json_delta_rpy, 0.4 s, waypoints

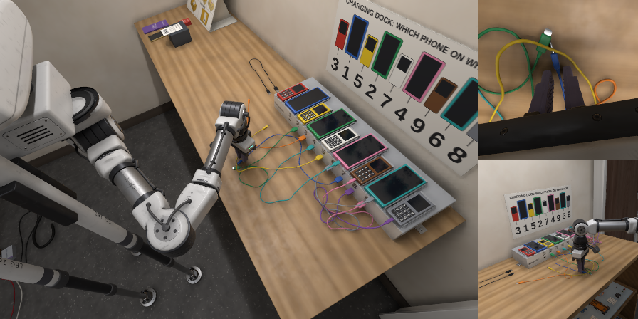R 602 -101 23, 0 0 -100, -32 95 0, 15. Base. Camera 458 -583 737, 15 55 -82, 89 -44 -13

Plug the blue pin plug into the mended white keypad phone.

{"arm": {"position": {"x": -6.7, "y": -2.5, "z": -10.0}, "rotation": {"roll": 0.0, "pitch": -0.2, "yaw": -0.1}}}
